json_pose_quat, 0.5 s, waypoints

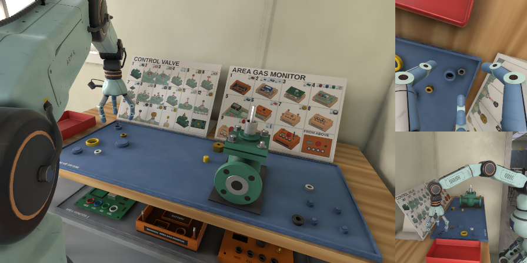R 563 339 914, -1 0 -100, 97 -23 -1, 93, tips 0 -59 146, 44 25 146, -46 26 147. Base. Camera -106 -242 1238, 86 30 -41, 36 -93 6
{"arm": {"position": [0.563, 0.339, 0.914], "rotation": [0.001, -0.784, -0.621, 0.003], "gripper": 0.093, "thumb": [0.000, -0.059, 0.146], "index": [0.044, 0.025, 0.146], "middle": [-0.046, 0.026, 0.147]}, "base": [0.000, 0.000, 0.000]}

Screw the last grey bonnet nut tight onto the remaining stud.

{"arm": {"position": [0.563, 0.339, 0.915], "rotation": [0.001, -0.790, -0.613, 0.003], "gripper": 0.054, "thumb": [0.000, -0.041, 0.147], "index": [0.025, 0.014, 0.146], "middle": [-0.026, 0.015, 0.147]}}
